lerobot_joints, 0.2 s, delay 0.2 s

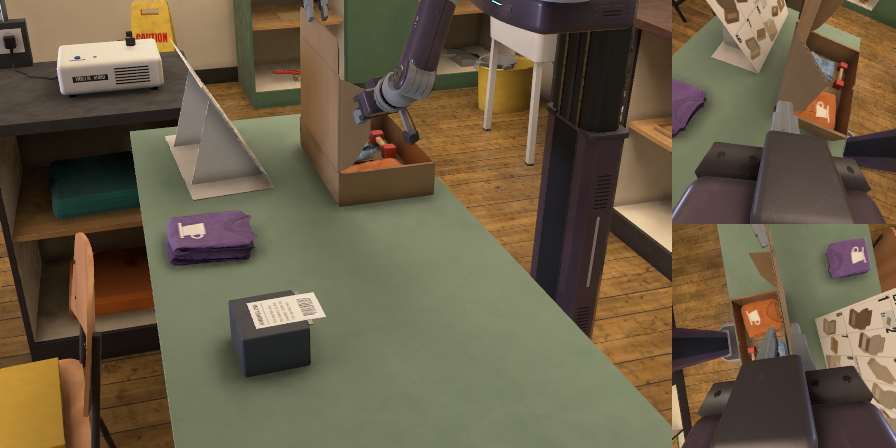R joints -5 46 5 83 -134 -52 62, 541 -20 384, 1 57 -82, 100 2 2, 21. L joints 30 73 5 78 -117 -64 27, 509 245 236, 23 -79 -57, -96 -29 1, 0. Torso joints 947. Base. Camera 910 1769 815, -20 -86 -47, -97 23 -1
{"right_j1.pos": -4.8, "right_j2.pos": 46.4, "right_j3.pos": 4.6, "right_j4.pos": 83.3, "right_j5.pos": -133.9, "right_j6.pos": -52.3, "right_j7.pos": 61.7, "right_grip.pos": 22, "left_j1.pos": 30.3, "left_j2.pos": 72.8, "left_j3.pos": 4.7, "left_j4.pos": 78.4, "left_j5.pos": -117.3, "left_j6.pos": -63.7, "left_j7.pos": 26.7, "left_grip.pos": 0, "t1.pos": 947.3, "forward.pos": 0.0, "left.pos": 0.0, "turn_left.pos": 0.0}

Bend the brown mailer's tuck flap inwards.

{"right_j1.pos": -7.0, "right_j2.pos": 49.0, "right_j3.pos": 6.0, "right_j4.pos": 82.4, "right_j5.pos": -130.9, "right_j6.pos": -49.0, "right_j7.pos": 59.5, "right_grip.pos": 13, "left_j1.pos": 30.3, "left_j2.pos": 72.8, "left_j3.pos": 4.7, "left_j4.pos": 78.4, "left_j5.pos": -117.3, "left_j6.pos": -63.7, "left_j7.pos": 26.6, "left_grip.pos": 0, "t1.pos": 947.3, "forward.pos": 0.0, "left.pos": 0.0, "turn_left.pos": 0.0}
